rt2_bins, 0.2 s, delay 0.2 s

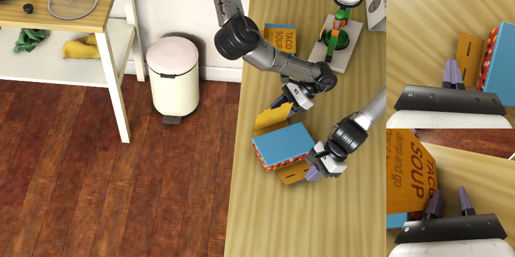R 394 26 23, 37 -69 -63, -88 -47 0, 34. L 638 128 43, 26 -45 -86, -88 -48 -2, 0. Base. Camera 1450 -71 1354, -58 -10 -81, -13 99 -3

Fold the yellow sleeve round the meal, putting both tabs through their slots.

0 131 130 134 140 106 127 163 128 128 128 129 130 128 255 128 128 128
